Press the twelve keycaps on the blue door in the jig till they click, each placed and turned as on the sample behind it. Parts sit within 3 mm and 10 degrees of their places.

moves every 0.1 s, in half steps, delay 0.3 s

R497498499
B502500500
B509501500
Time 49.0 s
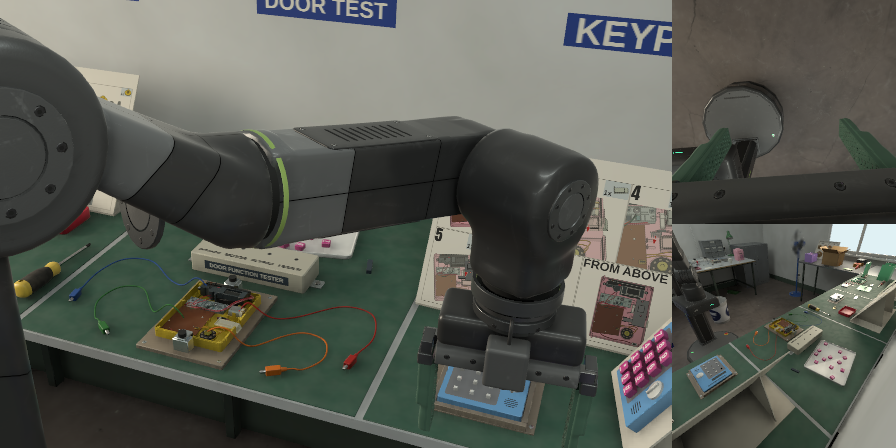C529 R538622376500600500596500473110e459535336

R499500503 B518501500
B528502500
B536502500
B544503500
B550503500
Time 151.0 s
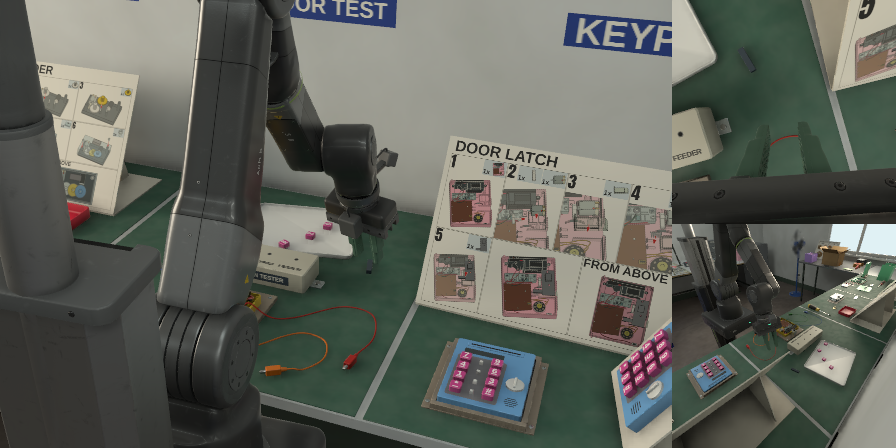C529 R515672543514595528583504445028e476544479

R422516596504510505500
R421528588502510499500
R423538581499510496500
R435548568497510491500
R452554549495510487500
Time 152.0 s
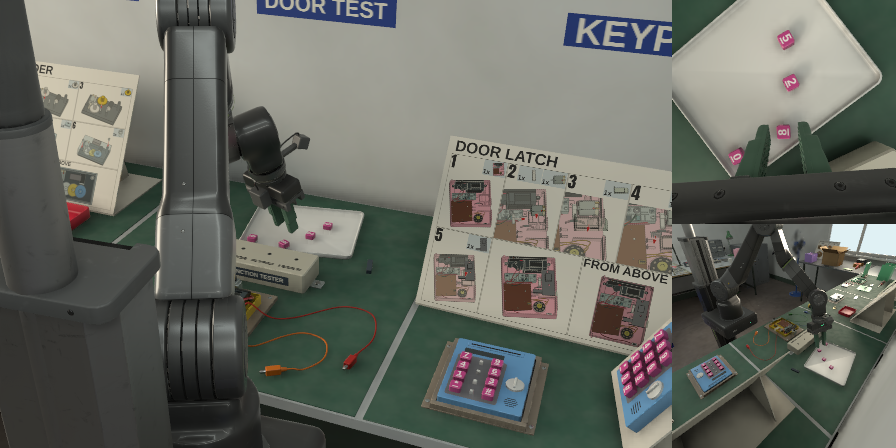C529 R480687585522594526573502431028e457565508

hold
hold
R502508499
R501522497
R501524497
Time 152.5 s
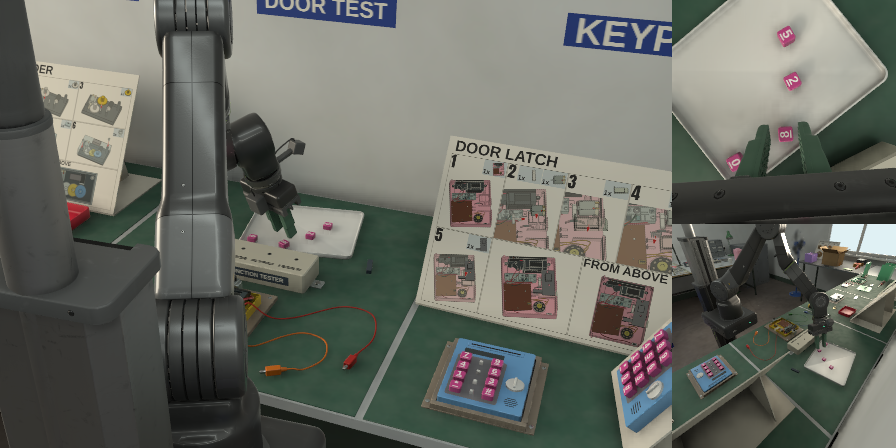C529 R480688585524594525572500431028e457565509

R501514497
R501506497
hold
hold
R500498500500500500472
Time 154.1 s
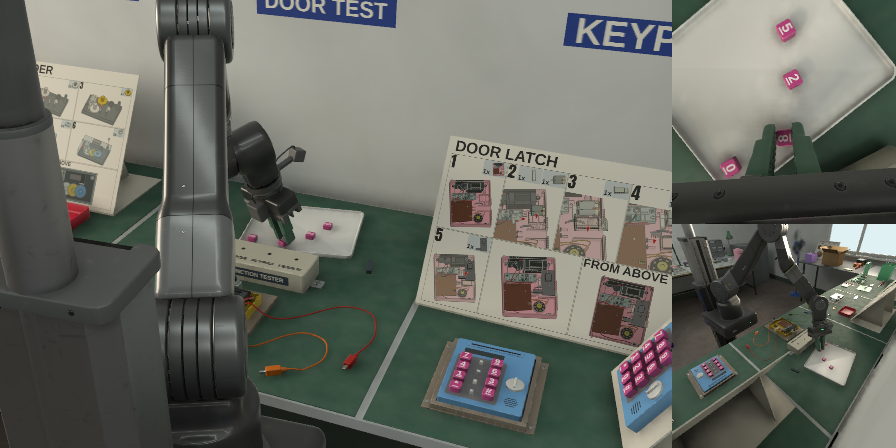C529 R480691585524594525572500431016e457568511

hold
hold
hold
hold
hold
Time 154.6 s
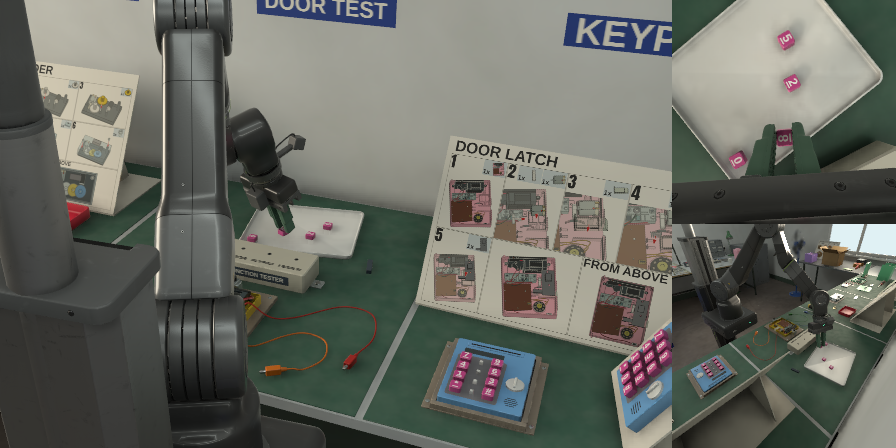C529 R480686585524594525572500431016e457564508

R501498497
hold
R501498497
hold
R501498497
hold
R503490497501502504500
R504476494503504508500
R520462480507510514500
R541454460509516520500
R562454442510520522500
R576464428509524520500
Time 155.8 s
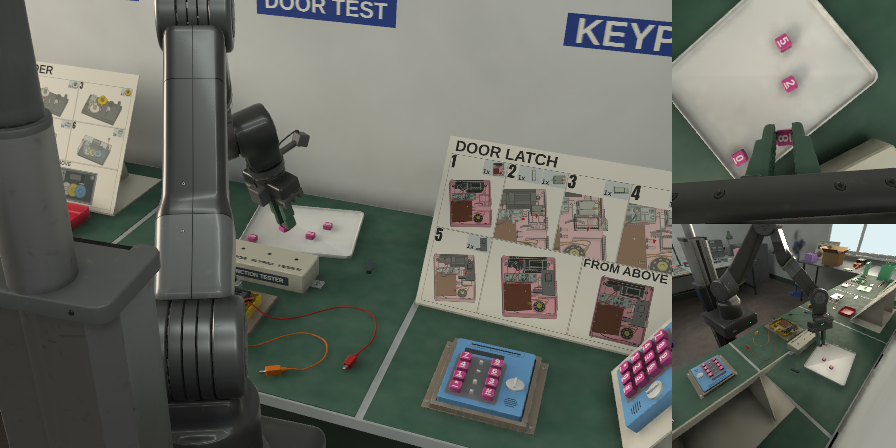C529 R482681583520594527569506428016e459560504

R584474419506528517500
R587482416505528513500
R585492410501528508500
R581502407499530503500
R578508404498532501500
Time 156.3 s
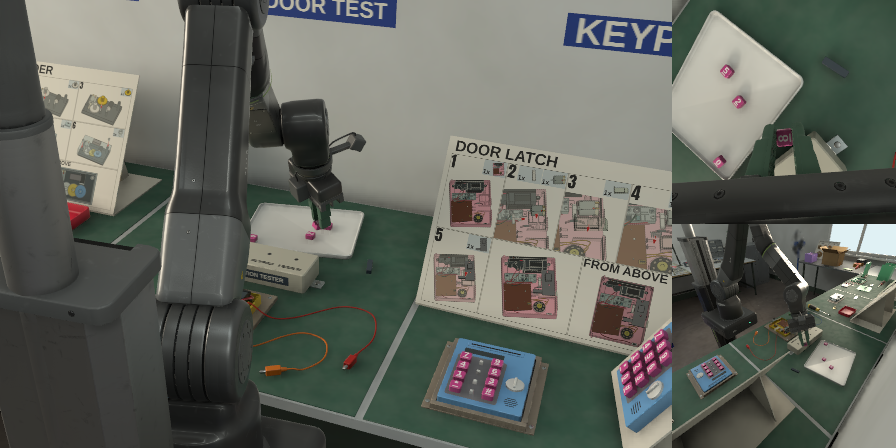C529 R501673566510594531550522417016e470551491

R575512401499530503500
R574514399499530503500
R572512400498530501500
R572510398497530499500
R572506398497532499500
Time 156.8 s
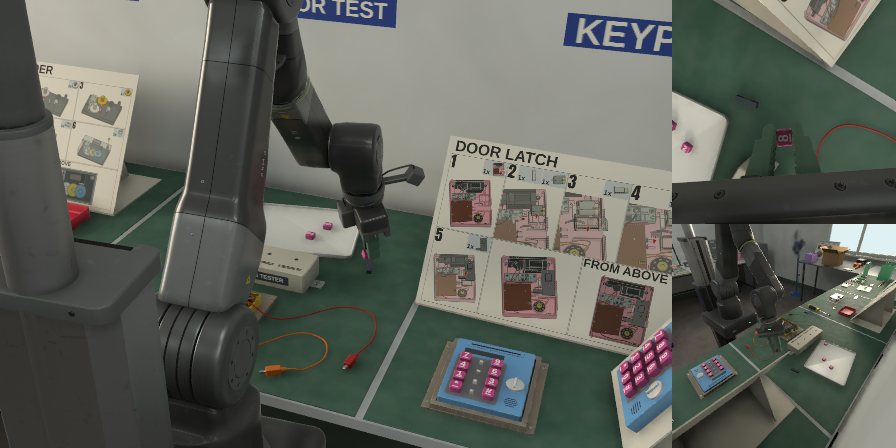C529 R522675541514595528524524406016e480545480

R574502399495532498500
R576500398488532496500
R578502398483532493500
R578504398478534491500
R569514409475532490500
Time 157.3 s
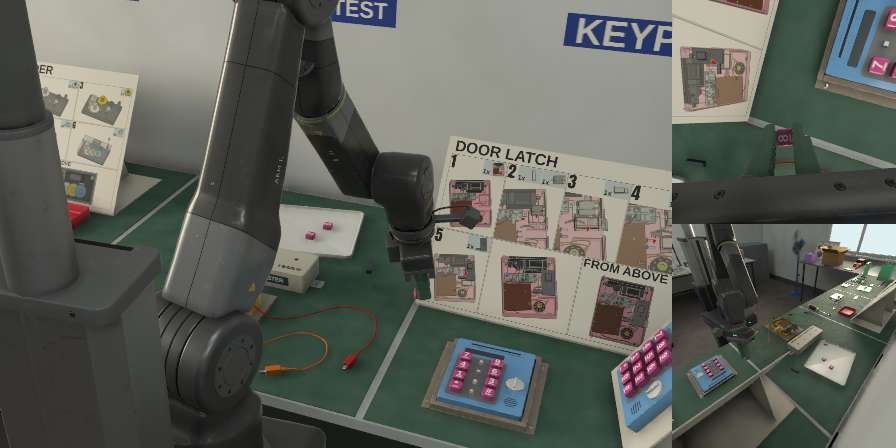C529 R543677513521596520496521402016e489543471

R556522427476526487500
R537524450481518490500
R519522476487512492500
R506516492
R499506498497502499500
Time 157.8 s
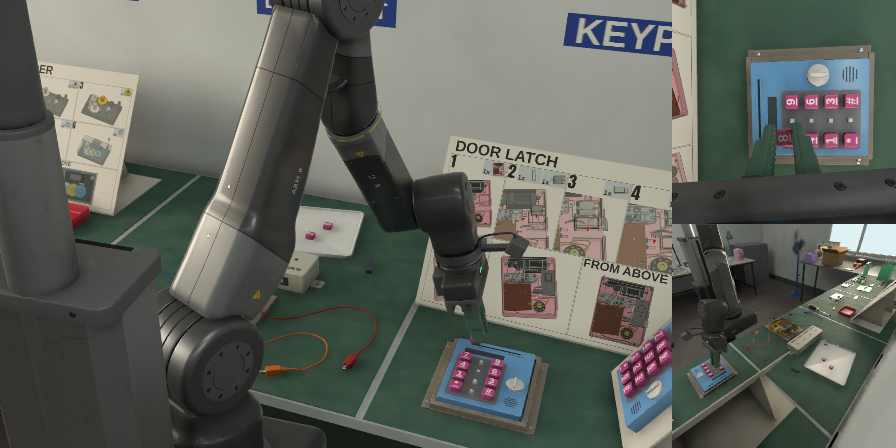C529 R561681488531595493468503405016e502547470

hold
R498498501
hold
hold
hold
R496498499
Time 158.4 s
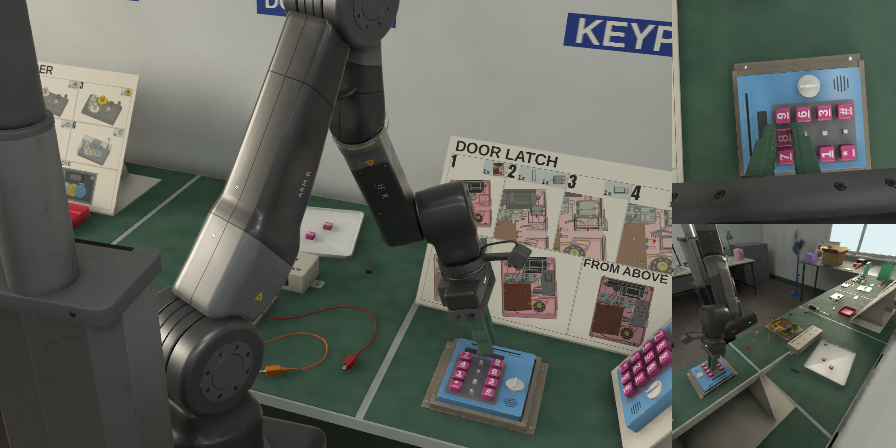C529 R562683487532594488465500406016e504549472

hold
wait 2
R500512500
R500522500499498498500
R498520501
R497512499
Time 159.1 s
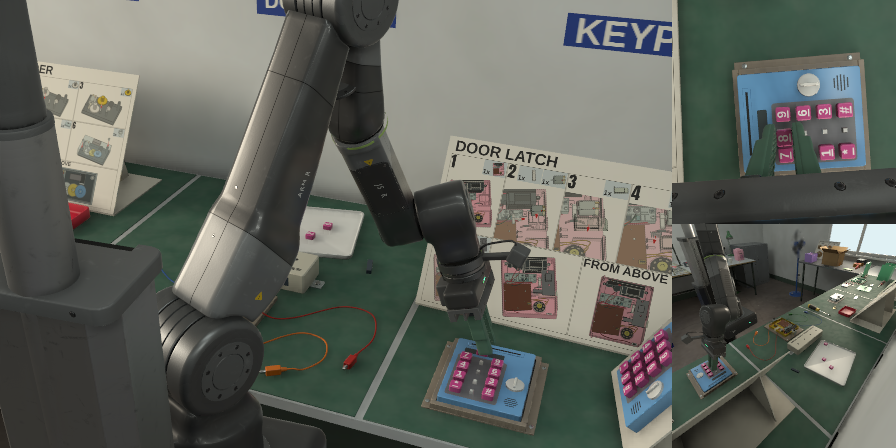C529 R562684487532594488466500406016e504549472

R497508499
R499508498
hold
hold
R498508501
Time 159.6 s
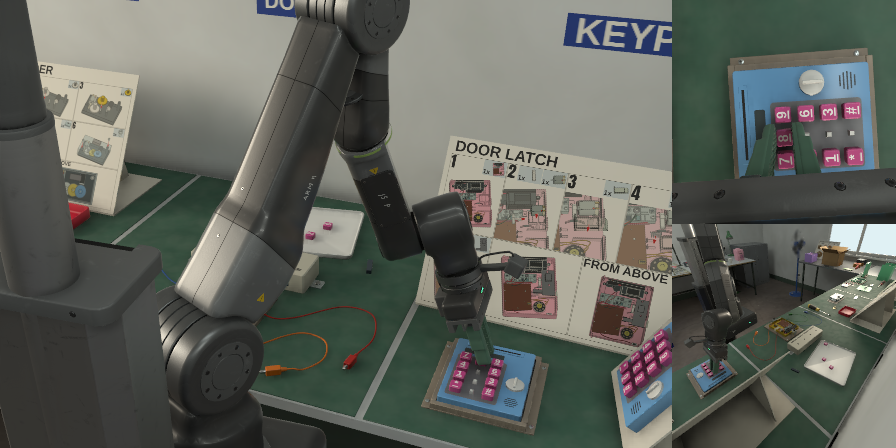C529 R562688487533594488466500406016e507551474

R498512501
hold
R499510498501500502500
hold
hold
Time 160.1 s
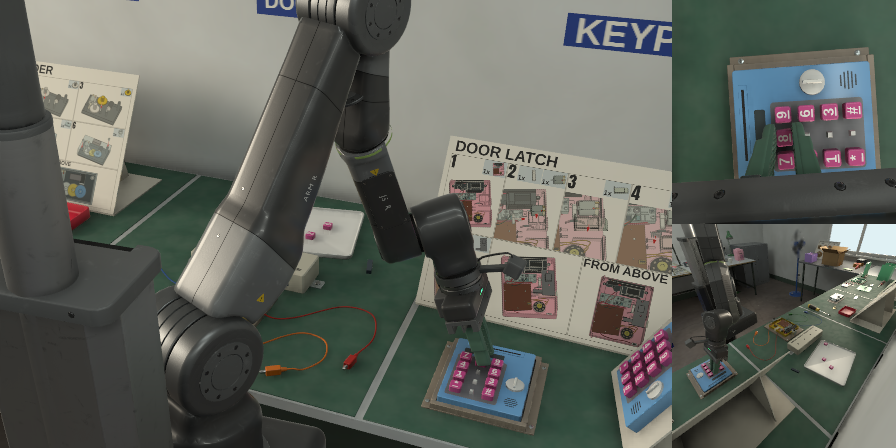C529 R562689487533593488466500406016e508552475

R499506498
R499502498501500502510
R499500498500500500506
hold
hold
hold
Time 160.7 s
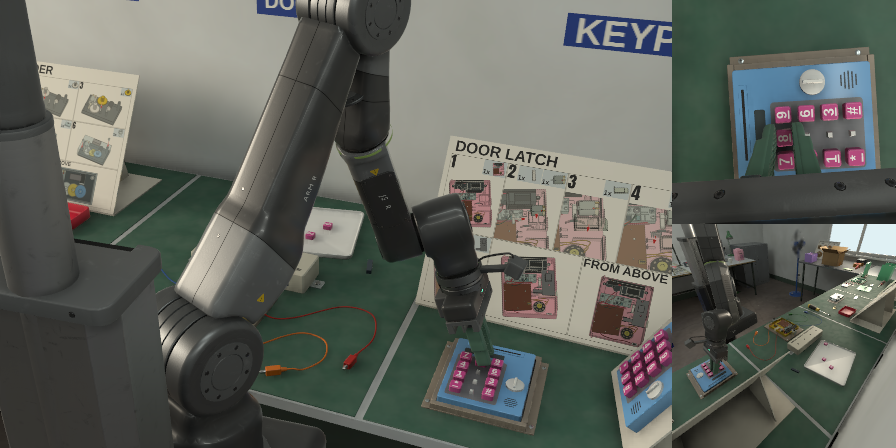C529 R562689487533594489466500406016e508552475

hold
R498498501
R498488501
R495474504500498500500
R480456526499486504500
R461446557500472506506
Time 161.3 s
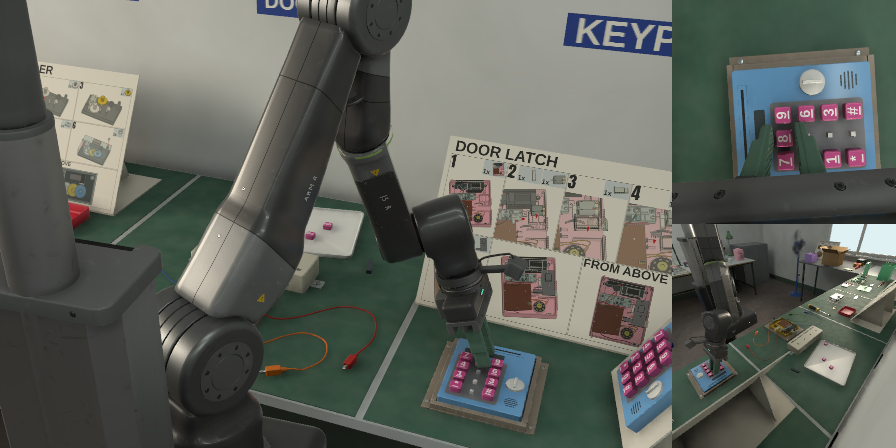C529 R562689487533594488466500406022e507551474

R443456584507462508500
R434472600516458509500
R430484608521456512500
R429488610523456511500
R427492611520456508500
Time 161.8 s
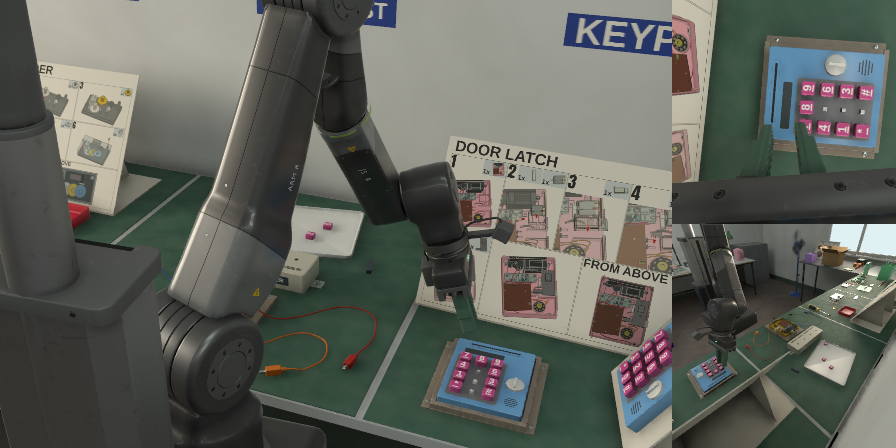C529 R555678499531595496484501401022e496546472

R427492609515458505500
R428496607507458502500
R429498604503458497500
R429500604501460496500
R431502603501460496500
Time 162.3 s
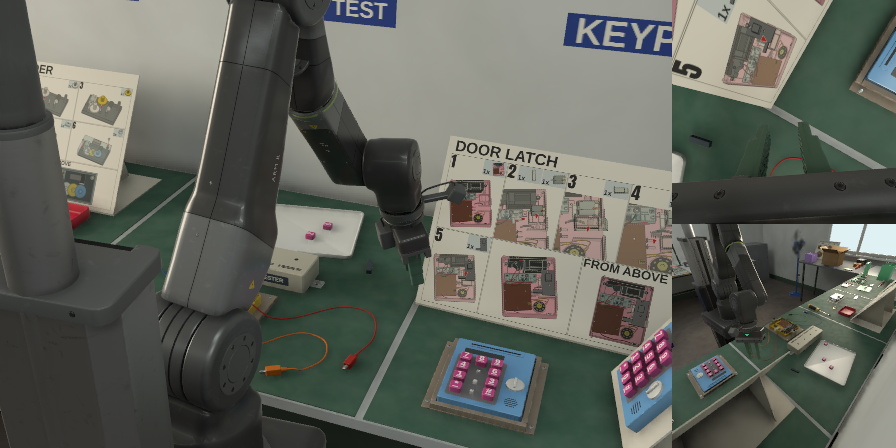C529 R534675532518595524528519406028e485545478

R431506603501460496500
R431506603500460494500
R431508603501460491500
R432510601501462491500
R433516598500462489500
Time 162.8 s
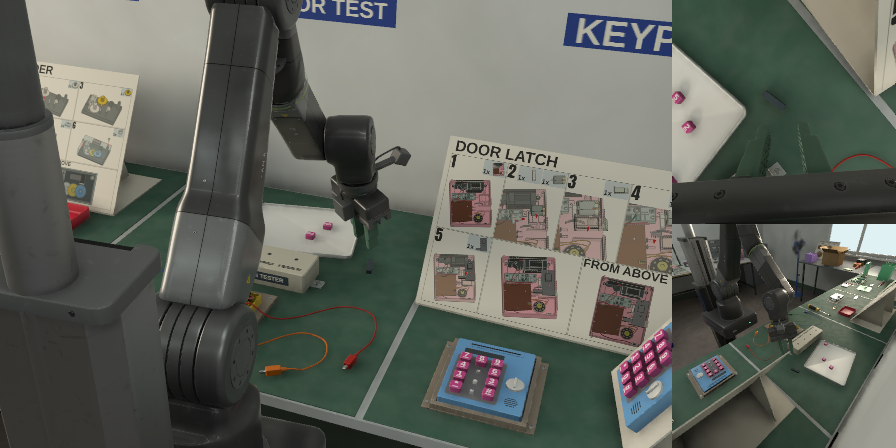C529 R515676561512595530562516423028e477551491

R436524595500464487500
R449534578499468485500
R463540556497474486500
R479536531499482490500
R493526511499490492500
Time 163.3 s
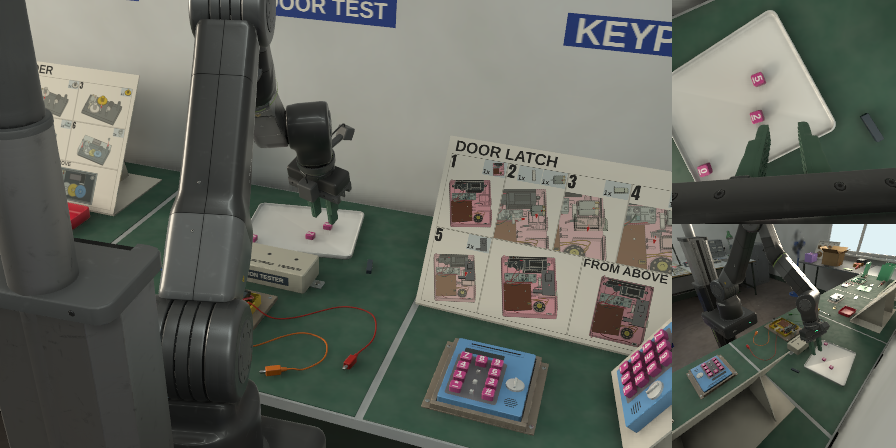C529 R498680586511594533584509447028e470560504

R500512500
hold
hold
hold
hold
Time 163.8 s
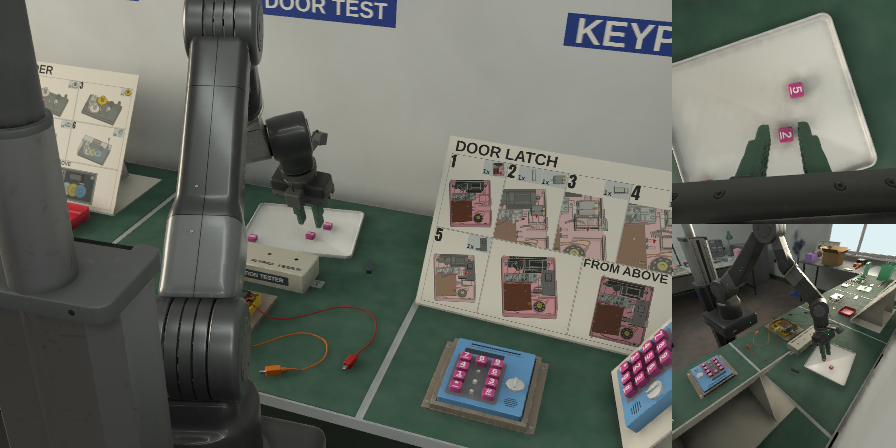C529 R493688594515593533592500460028e466568512

hold
R504498499
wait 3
R501512497500496500500
R501524497500492500500
R501522497
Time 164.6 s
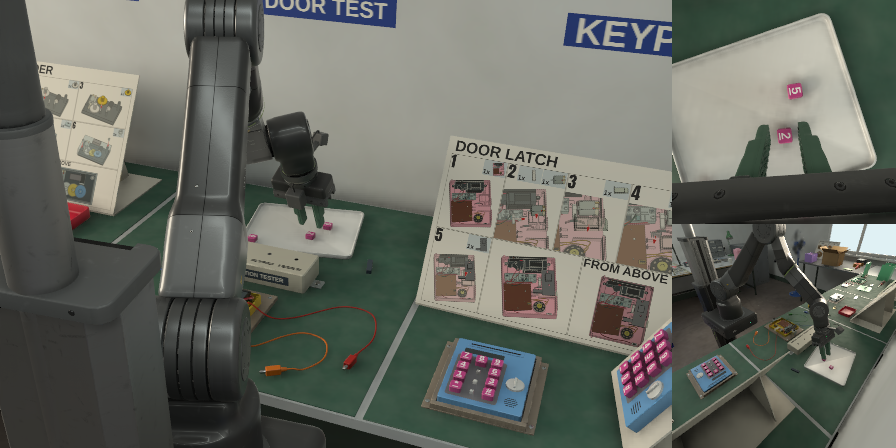C529 R493688594515593533592500460028e466568512

R499512498
hold
hold
R499498498500500500472
hold
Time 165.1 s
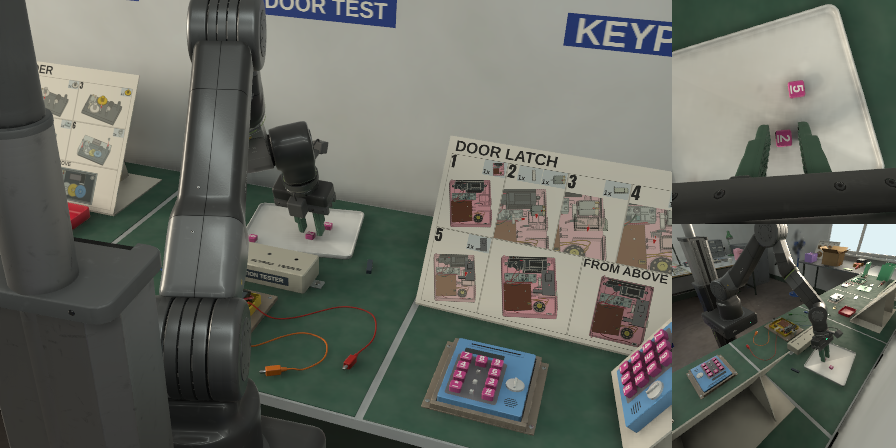C529 R493693594513593533593500463028e467571514

hold
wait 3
R501498497
R501490497
R501480497
R499468498
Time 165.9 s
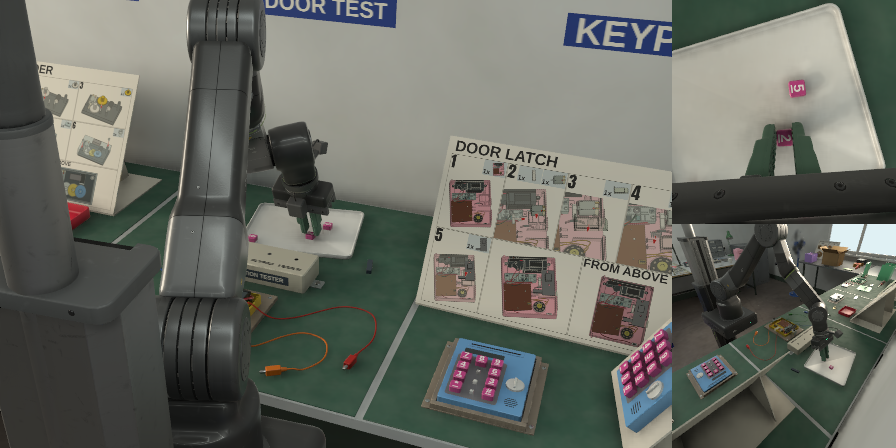C529 R493693594513593533593500463016e467571514

R500462500
R499472498
hold
hold
hold
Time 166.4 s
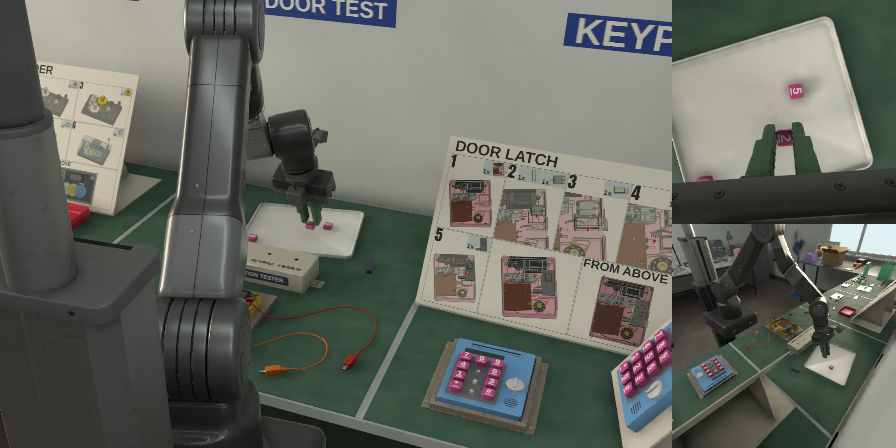C529 R493686594513593533593500463016e467568511

R502484495500496500500
R508470487500490500500
R522458460497480497500
R536456434496472495500
R549460410495466491500
R560470394493462488500
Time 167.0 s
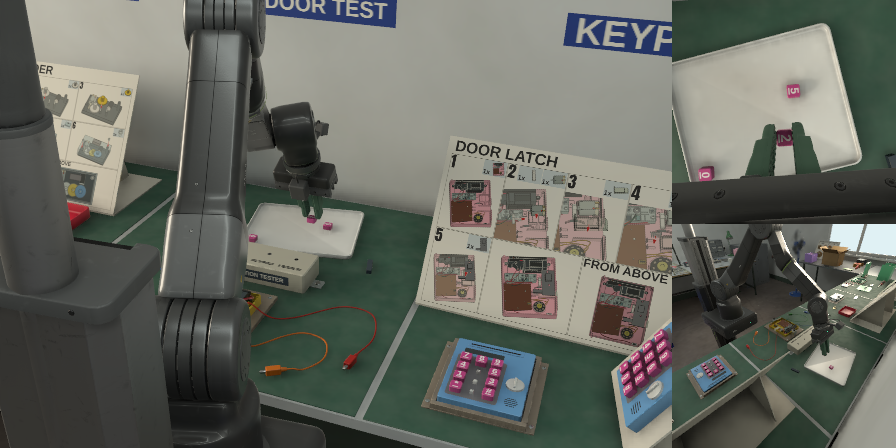C529 R495681590512594533596498471016e468562506

R563478386491462486500
R563484386489462483500
R565488385489462481500
R564490383487462481500
R564494383487462481500
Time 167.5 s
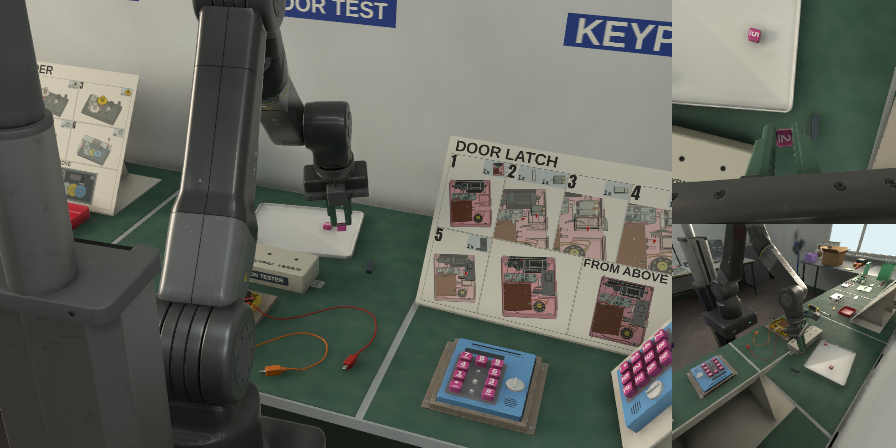C529 R509673566510594532599488502016e474551492

R565496385488462483500
R564500383486460486500
R564502383483460489500
R562502384484460497500
R560506383484458508500
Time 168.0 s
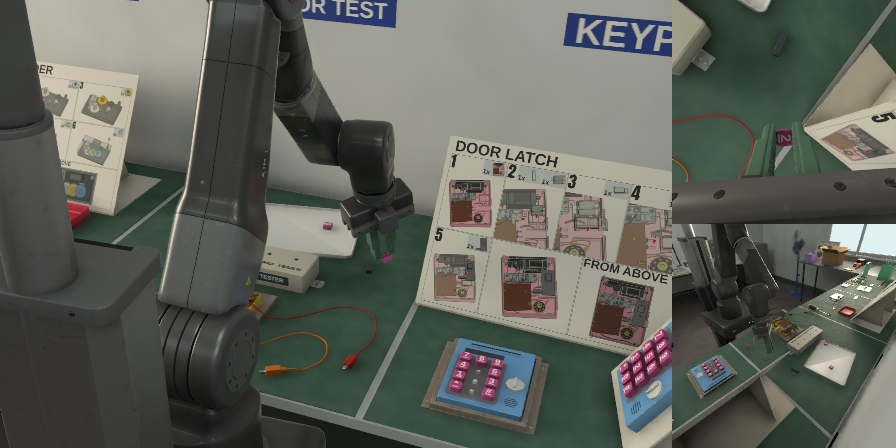C529 R528671531515595526586475544016e482542473

R558508384485456516500
R556510384487456522500
R555516387492456526500
R552522390496458529500
R542530409499462528500
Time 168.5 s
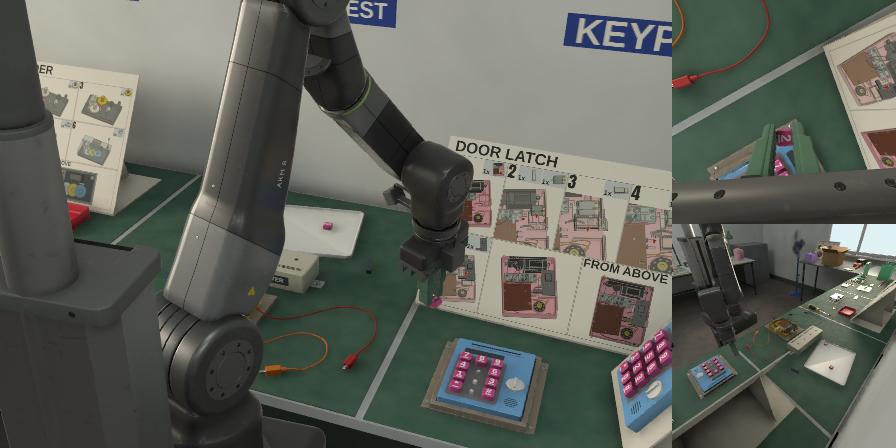C529 R543673502501598518566486574016e492541464

R531536432503468526500
R516536460503478520500
R505528483503488514500
R498514494
hold
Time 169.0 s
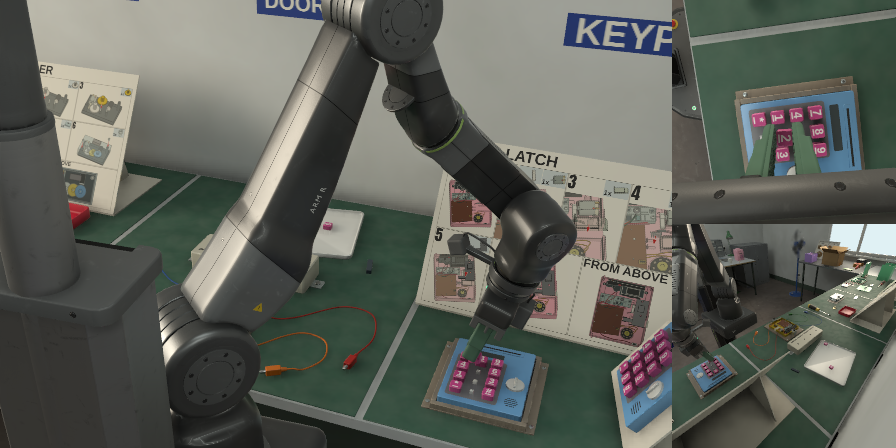C529 R555682478469594513537500593016e518551459

hold
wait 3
R496498501
hold
hold
hold
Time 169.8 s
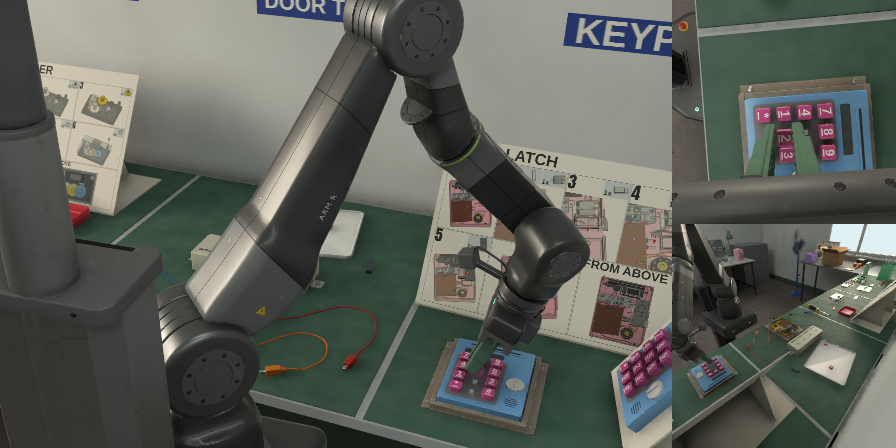C529 R555683477466593512535500594016e520553460

R498512501500498500500
R497522499
R497520499
R497512499
R498508501
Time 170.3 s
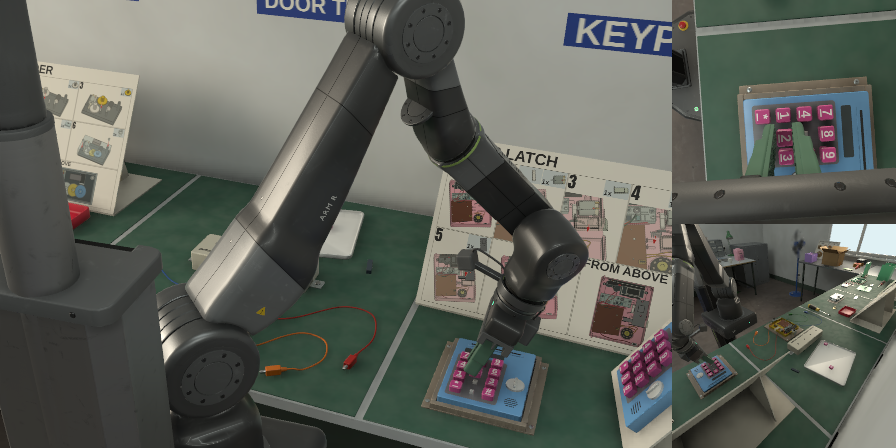C529 R554686477466593512534500594016e522554461

R498508501
hold
R497504499
hold
hold
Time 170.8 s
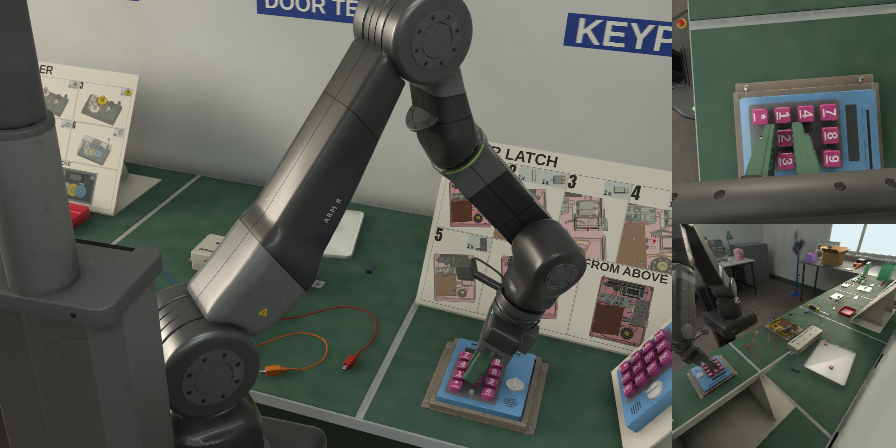C529 R554688477466593512534500594016e523556462

R497508499
R497510499
R498512501
hold
hold
R498506501
R498502501500500500510
R498500501500500500506
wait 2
